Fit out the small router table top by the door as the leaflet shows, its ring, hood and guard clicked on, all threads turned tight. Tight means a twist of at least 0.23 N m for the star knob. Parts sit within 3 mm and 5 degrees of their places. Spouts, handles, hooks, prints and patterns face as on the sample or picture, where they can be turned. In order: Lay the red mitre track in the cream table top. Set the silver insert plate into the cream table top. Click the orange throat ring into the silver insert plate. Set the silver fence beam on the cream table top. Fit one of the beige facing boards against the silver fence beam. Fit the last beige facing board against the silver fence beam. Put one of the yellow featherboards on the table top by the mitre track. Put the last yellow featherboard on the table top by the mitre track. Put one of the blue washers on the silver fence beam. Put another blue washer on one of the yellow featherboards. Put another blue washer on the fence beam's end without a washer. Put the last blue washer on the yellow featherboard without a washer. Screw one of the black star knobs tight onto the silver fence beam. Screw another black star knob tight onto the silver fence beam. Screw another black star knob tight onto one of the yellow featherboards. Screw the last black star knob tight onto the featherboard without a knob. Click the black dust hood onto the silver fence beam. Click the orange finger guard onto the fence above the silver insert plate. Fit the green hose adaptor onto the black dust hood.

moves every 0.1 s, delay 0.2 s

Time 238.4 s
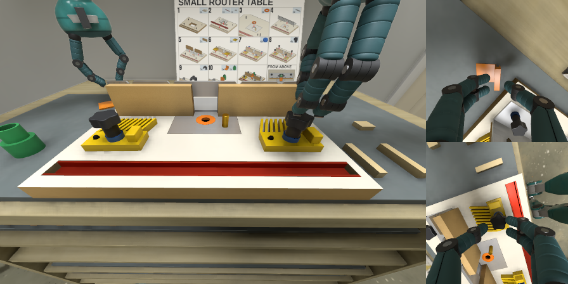C537 R530515295500600500473500404030t500476644i512523646m488523647e603468287 L431525350500600499583500555024t500521645i512480647m488480647e395449287 E500538

R527492547500493500500
R529496550500493500500
R530499550500493500500 L500499500
R530503551501493500500
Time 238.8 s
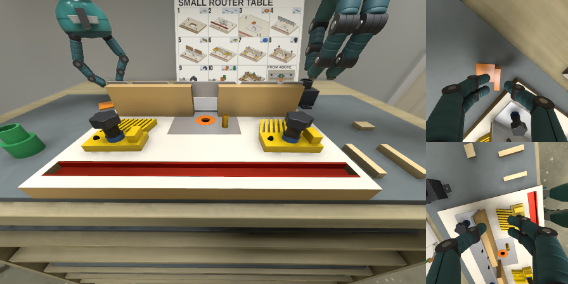C537 R540509312500600500481499402037t500473645i512526646m488527647e607464284 L431525350500600499583500555024t500521645i512480647m488480647e395449287 E500538

R529506551501492500500
R528510549501492500500
R527513547501493500500
R523517539501495499500
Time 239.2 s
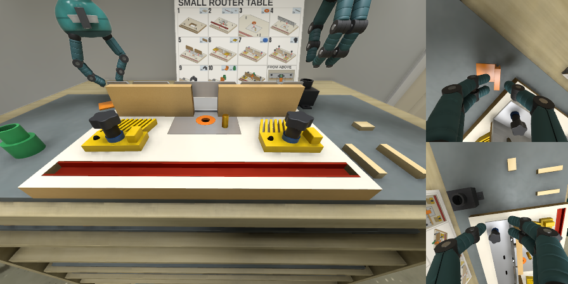C537 R553510334499600499492499400037t500472645i512527646m488527647e607464285 L431525350500600499583500555024t500521645i512480647m488480647e395449287 E500538

R517518530501496499500
R509516518
R503512508501499500500
R501507502501499500500
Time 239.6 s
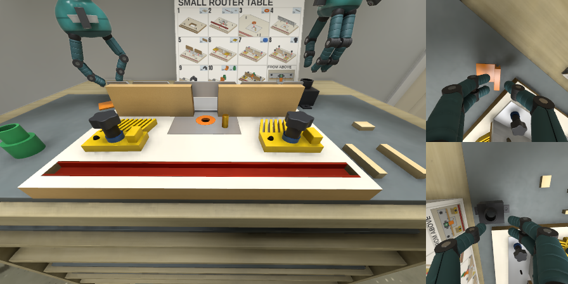C537 R563517351500600499500499400037t500472645i512527646m488527647e602466288 L431525350500600499583500555024t500521645i512480647m488480647e395449286 E500538

hold
hold
hold
hold
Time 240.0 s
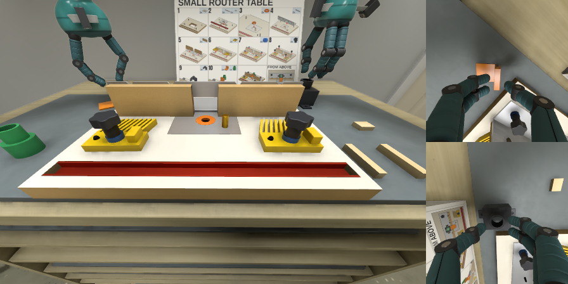C537 R564520353500600500502500400037t500472645i512527646m488527647e601467289 L431525350500600499583500555024t500521645i512480647m488480647e395449287 E500538

R500505501
R499509501501500499500
R499513500
R499515500
R500514500
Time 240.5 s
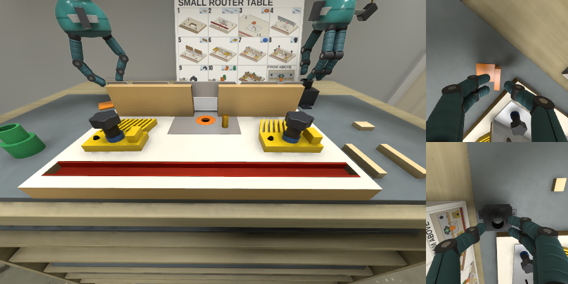C537 R564522353500600500502500400037t500472645i512527646m488527647e601468289 L431525350500600499583500555024t500521645i512480647m488480647e395449287 E500538

R501510500
hold
R500501500
Rt500504500i500497500m500496500
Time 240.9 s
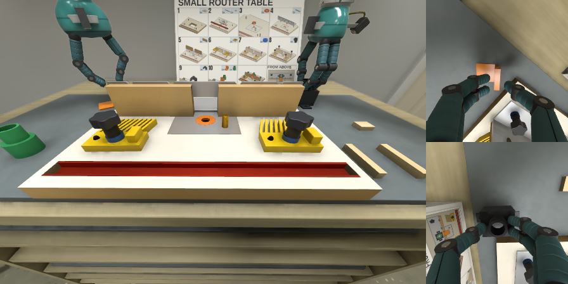C537 R564527353500600501502501400037t500472645i512527646m488527647e601471288 L431525350500600499583500555024t500521645i512480647m488480647e395449286 E500538

Rt500505500i500496500m500495500
hold
Rt500505500i500496500m500495500
Rt500499500i500496500m500495500
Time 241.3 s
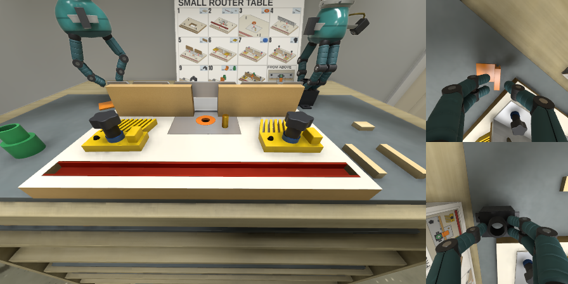C537 R564527353500600500502500400033t500475645i512525646m488526647e601471288 L431525350500600499583500555024t500521645i512480647m488480647e395449287 E500538

Rt500499500i500496500m500495500
Rt500499500i500496501m500495500
Ri500501500m500495500
Rm500495500
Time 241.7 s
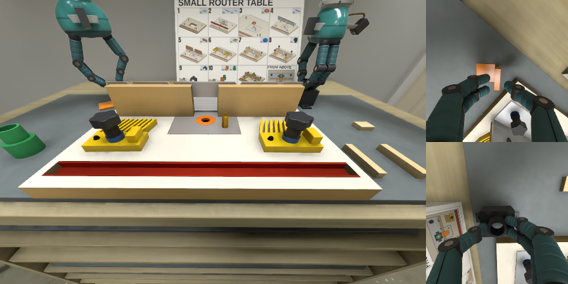C537 R564527353500600500502500400029t500476646i512521646m488522647e601471288 L431525350500600499583500555024t500521645i512480647m488480647e395449287 E500538

Rm500495500
Rm500494500
Rt500506498i500496499m500495498
R500502501t500518494i500487496m500487495
Rt500529487i500479492m500479490
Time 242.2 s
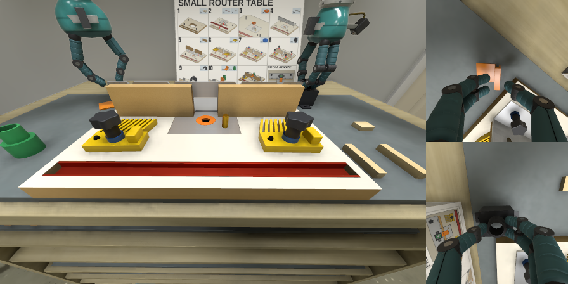C539 R561530355500600500504500400028t500475646i512522646m488519647e600474291 L428528348501600499582500557024t500521645i512480647m488480647e394452284 E500538

Rt500531485i500478491m500476489
Ri500477491
Rt500524489i500481493m500481492
Rt500520492i500483494m500484494
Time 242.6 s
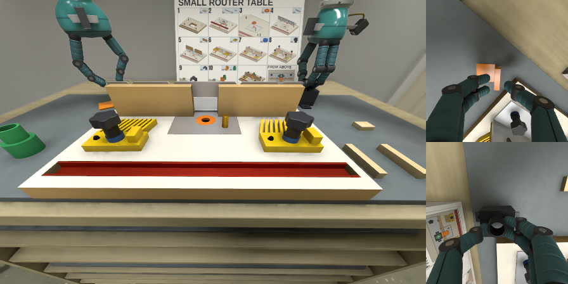C537 R564528353500600501502501400022t500479645i512519646m488516646e601471288 L431525350500600499583500555024t500521645i512480647m488480647e395449287 E500538

hold
R500499500
R500495500
R500488500
R498477500500499500500
R494469498500496500500
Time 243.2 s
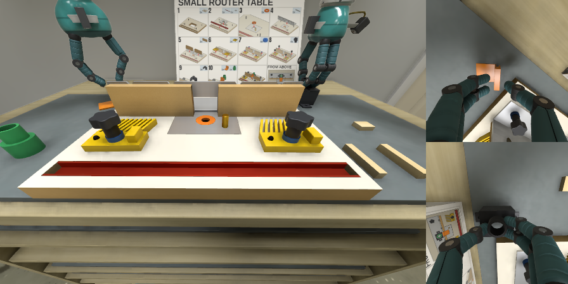C537 R564526353500600501502501400022t500479645i512519646m488517646e601470288 L431525350500600499583500555024t500521645i512480647m488480647e395449286 E500538

R481464494500488500500
R468463490500479500500t500522491i500482494m500483494
R455465487500471500500t500525488i500480492m500480492
R447470484499465500500t500528487i500477491m500478491
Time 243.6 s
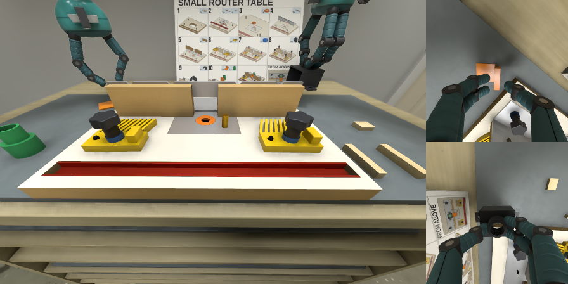C537 R558513352500600501514501401022t500479645i512519646m488517646e600465289 L431525350500600499583500555024t500521645i512480647m488480647e395449286 E500538

R442476483499462500500t500529486i500476490m500477490e473482513
R440481482500461500500e470481513
R439485482500460500500e465487512
R439489482499459500500e461487511
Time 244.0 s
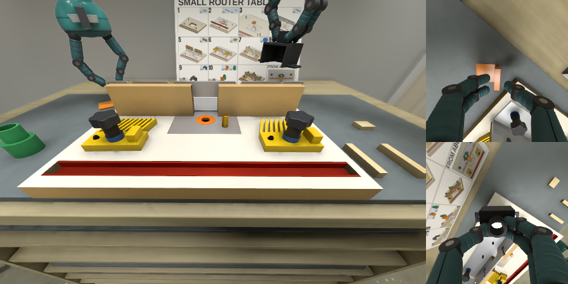C537 R535500345500600500562500422021t500479645i512519646m488516646e590458295 L431525350500600499583500555024t500521645i512480647m488480647e395449287 E500538

R440497482499460500500t500523489i500480492m500481492e460488509
R443505483499463501500t500520492i500483494m500484494e461496507
R453512486500470501500
R466521490500477500500
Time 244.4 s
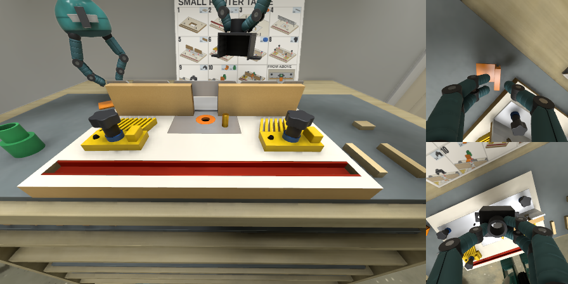C537 R508497337500600500596500471022t500479645i512519646m488516646e574452300 L431525350500600499583500555024t500521645i512480647m488480647e395449287 E500538

R482531495500487500500
R493534498500495501500
R499528500
R500518500
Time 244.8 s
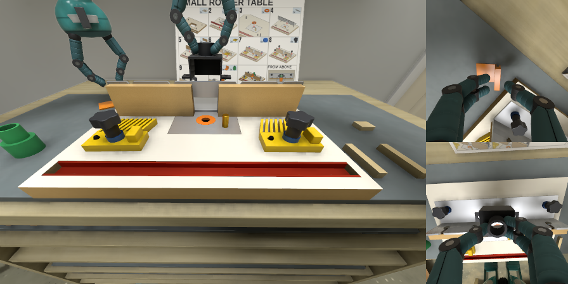C537 R496508333500600499600500500022t500479645i512519646m488516646e562456301 L431525350500600499583500555024t500521645i512480647m488480647e395449287 E500538

R500509500
hold
R500501500
hold
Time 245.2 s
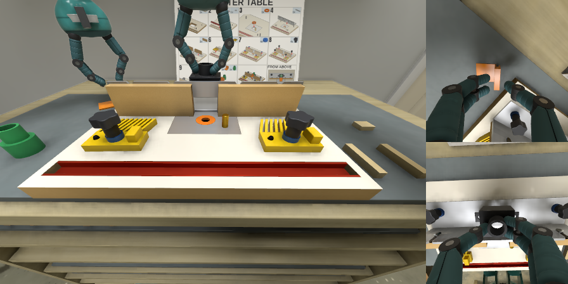C537 R496515333499600499600501500022t500479645i512519646m488516646e563460301 L431525350500600499583500555024t500521645i512480647m488480647e395449287 E500538

hold
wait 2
R500501496501498499500
R500503493501497498500
R500505495
